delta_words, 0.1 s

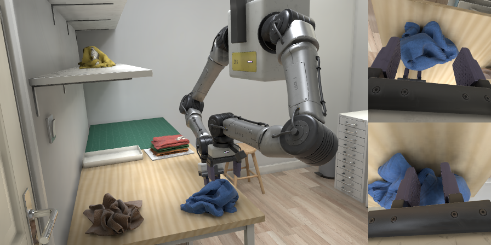R 86 538 1163, 7 97 -25, 97 0 25, 33. L 111 402 964, 0 100 0, -97 0 -25, 80. Base. Camera 576, -1 22 98, 100 6 0

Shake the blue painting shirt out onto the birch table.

R right 1 down 10 near 3 tipaway 0
